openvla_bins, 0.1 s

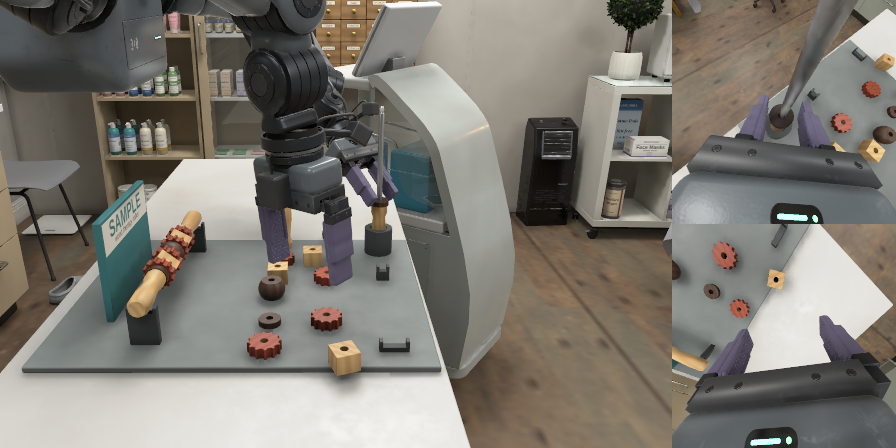R -33 42 697, 9 93 36, 72 19 -67, 94. L 81 -54 1110, 50 81 -31, -76 24 -61, 43. Camera 476, 0 -93 -36

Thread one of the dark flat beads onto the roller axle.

128 128 128 128 128 128 255 128 128 128 128 128 128 130
